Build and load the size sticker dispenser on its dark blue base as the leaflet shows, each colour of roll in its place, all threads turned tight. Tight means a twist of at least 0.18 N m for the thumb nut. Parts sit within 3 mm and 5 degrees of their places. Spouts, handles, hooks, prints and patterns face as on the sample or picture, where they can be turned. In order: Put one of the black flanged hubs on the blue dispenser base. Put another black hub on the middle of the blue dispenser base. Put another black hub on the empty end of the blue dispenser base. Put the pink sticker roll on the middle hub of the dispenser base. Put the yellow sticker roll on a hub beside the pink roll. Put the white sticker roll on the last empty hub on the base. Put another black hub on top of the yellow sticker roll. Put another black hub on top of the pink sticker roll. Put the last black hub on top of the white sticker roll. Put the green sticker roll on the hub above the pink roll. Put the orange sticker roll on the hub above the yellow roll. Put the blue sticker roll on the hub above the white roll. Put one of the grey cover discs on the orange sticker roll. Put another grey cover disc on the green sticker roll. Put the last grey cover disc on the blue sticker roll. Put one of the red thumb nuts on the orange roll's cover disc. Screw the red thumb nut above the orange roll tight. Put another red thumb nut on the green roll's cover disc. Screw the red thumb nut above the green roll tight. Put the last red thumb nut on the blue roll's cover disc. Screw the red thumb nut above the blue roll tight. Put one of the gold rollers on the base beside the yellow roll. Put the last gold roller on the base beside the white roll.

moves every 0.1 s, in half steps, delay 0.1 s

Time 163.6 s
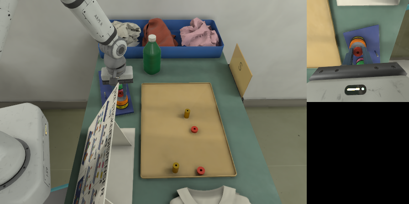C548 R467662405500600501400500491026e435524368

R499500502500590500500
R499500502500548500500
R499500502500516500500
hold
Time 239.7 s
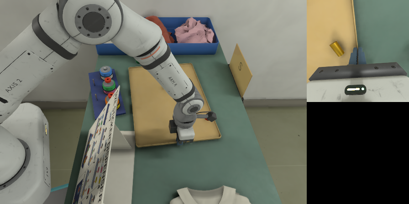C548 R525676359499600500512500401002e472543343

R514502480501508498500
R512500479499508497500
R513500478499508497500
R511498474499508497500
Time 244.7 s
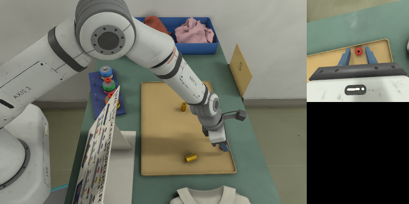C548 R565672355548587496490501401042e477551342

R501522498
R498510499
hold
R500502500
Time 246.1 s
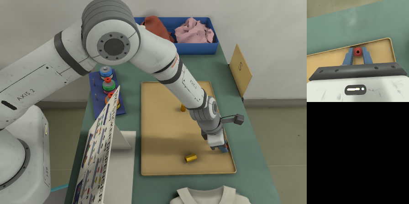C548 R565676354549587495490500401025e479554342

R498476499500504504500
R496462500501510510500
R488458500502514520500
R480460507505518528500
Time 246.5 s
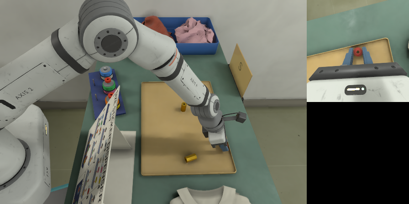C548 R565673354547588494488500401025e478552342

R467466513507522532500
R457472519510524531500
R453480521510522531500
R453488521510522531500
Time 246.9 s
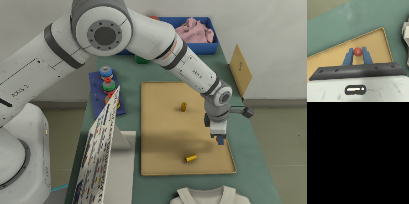C548 R559665356526596493472501404025e476548342

R455492522512522530500
R455496522512524530500
R455496522515524530500
R454498524515524530500
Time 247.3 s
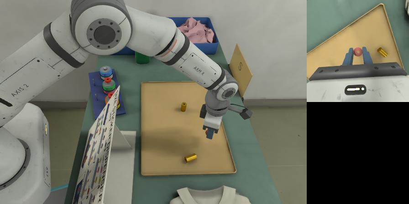C548 R550663361505600499457501410025e476549342

R455500522516522528500
R455500522516522528500
R456500523519522527500
R458498524520524525500
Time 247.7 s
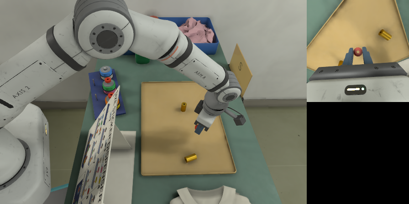C548 R540663366486598510443500418025e477550341

R458500524523524525500
R458498524523522525500
R460498525523522525500
R460498525524522523500
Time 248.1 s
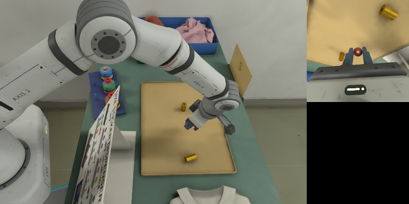C548 R533663370473593526432501427025e478551339

R459502527525524521500
R459504527526524520500
R459506527526522520500
R460508525527522518500
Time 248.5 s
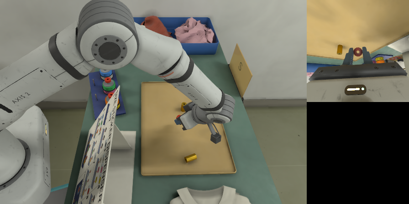C548 R525663376465582545421501438025e479552336

R462514526528522519500
R467522525529524517500
R475532520529524514500
R486536513523520511500
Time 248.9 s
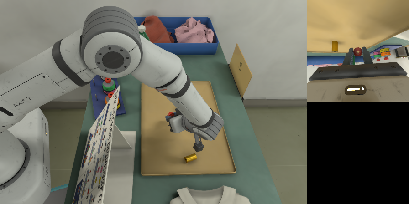C548 R516666382465565567412500453025e481555333

R493532508517512507500
R498522503510506503500
R500510500
hold
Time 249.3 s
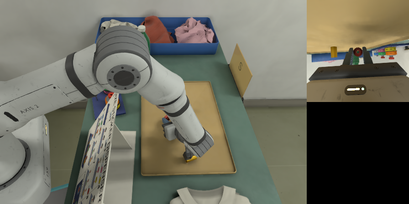C548 R515673384469554578407500463025e485562332

hold
R500502500
R498508499
R498514499
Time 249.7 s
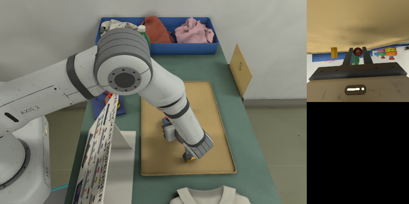C548 R515673383469553579407501463025e485562331

R500514500
R500512500500500500517
hold
hold
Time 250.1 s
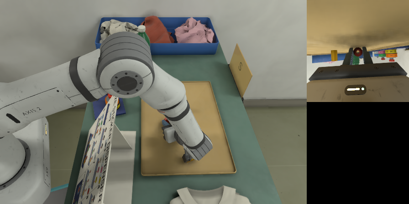C548 R515675383469553579407501463025e486564331

hold
hold
hold
R500504500497500498500
R500500500485500494500
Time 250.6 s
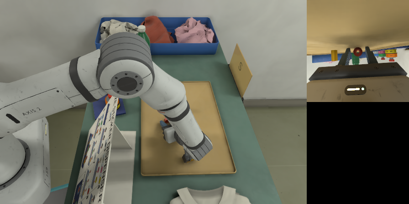C548 R515675383469553579407501463042e486565331

R499496502472500488500
R498492503464500486500
R499490502462500485500
R500492500462500485500
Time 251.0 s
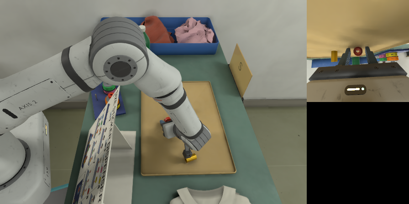C548 R514675384473566570407500463042e482557335

R500496500462500485500
R498498499462500485500
R500498500462500485500
R500498500462500485500
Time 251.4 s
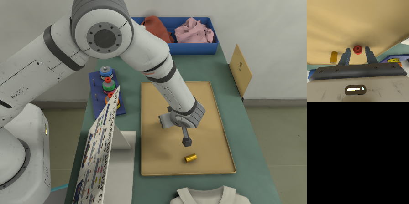C548 R514674383481584550407500463042e475548341

R499498502462500485500
R499498502464500486500
R499500502464498486500
R500500500462500485500
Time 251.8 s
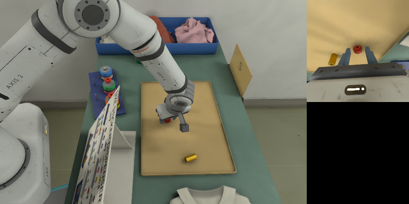C548 R514674384489595529407500463042e469543349

R500500500463500483500
R500500500463500483500
R500500500464500486500
R500500500462500485500
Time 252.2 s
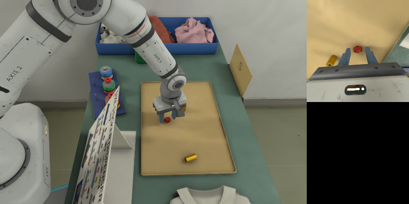C548 R514674384500600502407501463042e464541357

R500502500462500485500
R500500500462500485500
R501500498462500485500
R501500498463500483500
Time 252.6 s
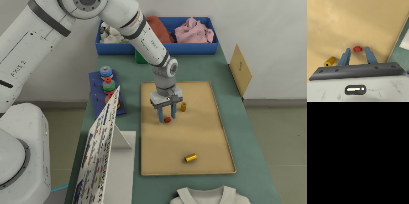C548 R514674384510597476407500463042e461544366

R500502500463500483500
R500502500462500485500
R500500500462500485500
R500500500464500486500
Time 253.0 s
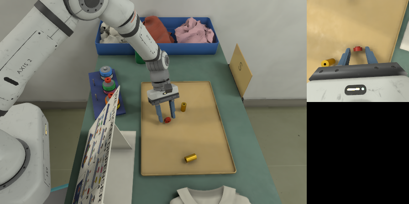C548 R514674384520586453407501463042e459550376

R500500500467500485500
R500500500478500490500
hold
hold
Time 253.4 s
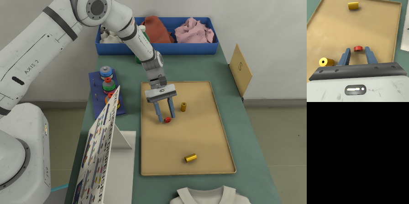C548 R514674384527572435407501463042e458558383

hold
hold
R499506497500500500492
R499512495500500500481
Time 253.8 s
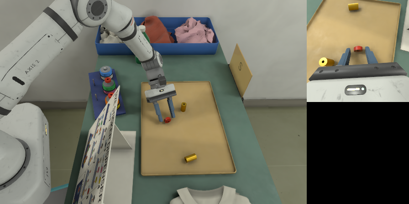C548 R514674384527571435407501463042e458558383

hold
hold
hold
hold
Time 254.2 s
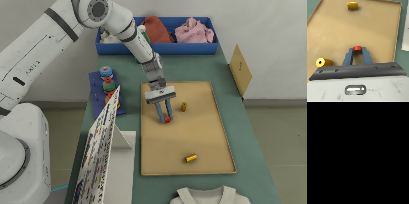C548 R514676383527571435407501463026e459559384

hold
R500496500515500506497
R500492500528500512500
R500488500538500515500
R499488502538500515500
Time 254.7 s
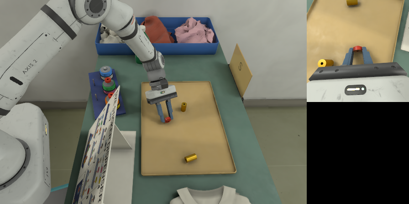C548 R514675383523580444407501463025e459555380

R501490503539500516500
R499494502539500516500
R500498500538500515500
R497500501537500517500
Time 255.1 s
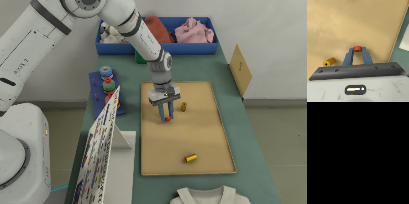C548 R514673384515592465407501463025e460546371

R499498502537500517500
R498498499538500518500
R500498500539500516500
R499500502538500515500
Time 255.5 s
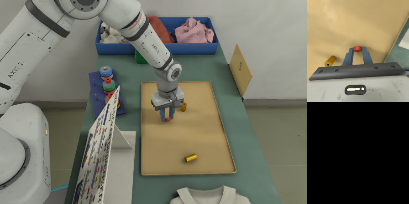C548 R514673384503600493407500463025e462541361

R499500502538500515500
R499500502538500515500
R500500500539500516500
R499502502539500516500
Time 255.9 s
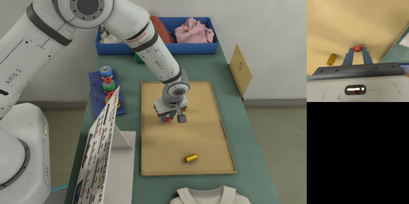C548 R514673384494599516407501463025e467541352

R499504502539500516500
R499502502538500515500
R501502503538500515500
R499502502539500516500
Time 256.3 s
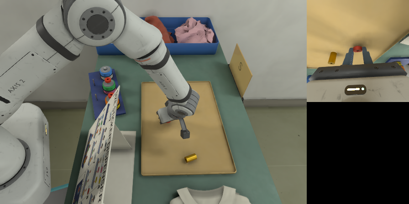C548 R514674384483588544407500463025e473545345

R500504500539500516500
R501502498536500514500
R500500500523500509500
hold
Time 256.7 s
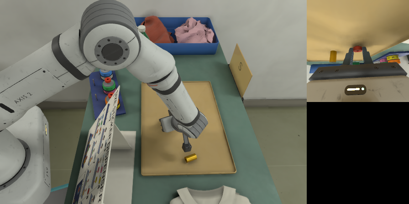C548 R514674384475572564407500463025e479553338

R497500501502500501500
hold
hold
R500498500
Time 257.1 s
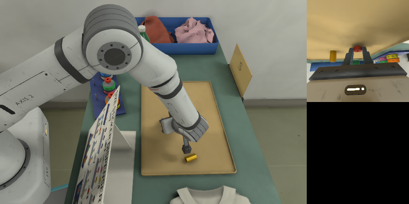C548 R514674384474571566407500463025e480555337

hold
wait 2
R498504499
R498510499500500500520
R500510500
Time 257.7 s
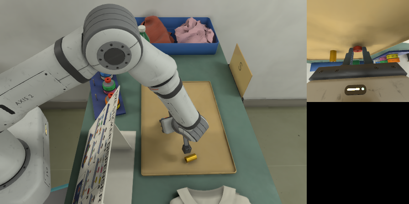C548 R514674384474571566407500463025e480555337

hold
hold
hold
hold
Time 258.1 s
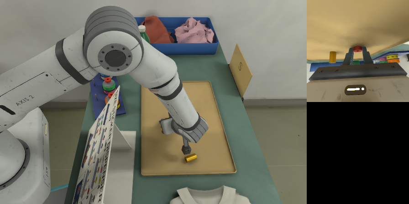C548 R514675384474571566407500463025e481555337

hold
hold
R500500500498498499500
R500498500487494495500
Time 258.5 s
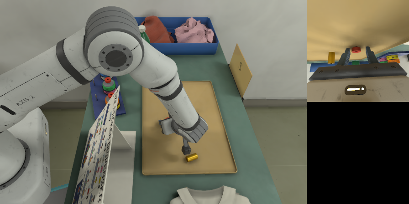C548 R514676384474571566407500463045e481556337

R500494500474488489500
R500492500468484484500
R500492500466482483500
R499492497466484483500
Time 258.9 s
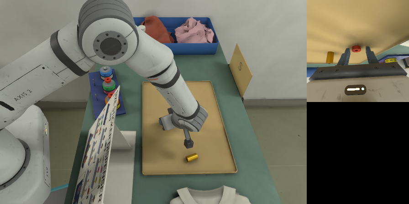C548 R514675384475581553410501457045e478551341

R501492498467484481500
R499494497468484479500
R501500498468482479500
R501500498468484479500
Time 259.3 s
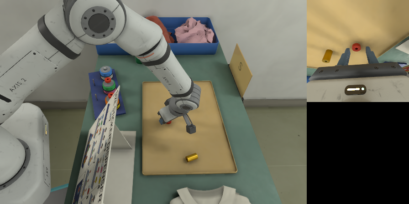C548 R514674384480592533415501448045e472545347

R501502498469484477500
R500500496470484476500
R502500497474484478500
R501500498483490486500
